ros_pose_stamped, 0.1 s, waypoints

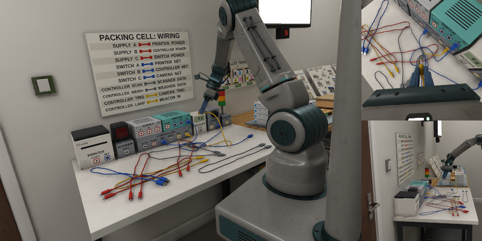R 563 -192 188, 36 30 -88, 63 -77 -1, 10. Base. Camera -139 569 415, 73 -64 -25, -68 -73 -10
pose: {position: {x: 0.5627, y: -0.1920, z: 0.1879}, orientation: {x: -0.914, y: -0.326, z: -0.228, w: 0.085}}
gripper: {position: 0.0102}
base: {forward: 0.0000, left: 0.0000, turn_left: 0.000}

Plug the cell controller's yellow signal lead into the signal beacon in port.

pose: {position: {x: 0.5669, y: -0.3051, z: 0.1779}, orientation: {x: -0.954, y: -0.176, z: -0.239, w: 0.046}}
gripper: {position: 0.0000}
